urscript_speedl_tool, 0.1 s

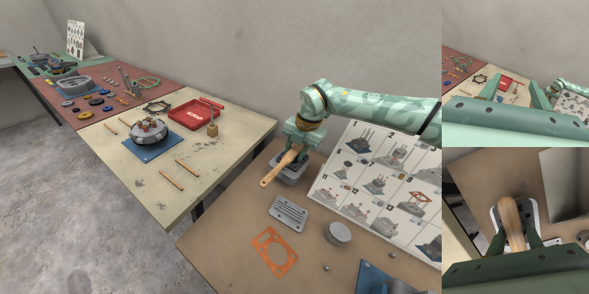R 254 400 409, 1 100 3, 71 1 -70, 39. L -238 -41 266, 40 26 88, 91 0 -41, 60. Base. Head 0 41. Camera 495, 0 67 74, 100 0 0

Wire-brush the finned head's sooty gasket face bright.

speedl(in_tool([0.000, 0.000, 0.000, 0.00, 0.00, 0.00]), a=5) # right
rq_move(152) # right
speedl(in_tool([0.000, 0.000, 0.000, 0.00, 0.00, 0.00]), a=5) # left
rq_move(117) # left
set_base([0.000, 0.000, 0.00])
set_head([0.00, 0.00])
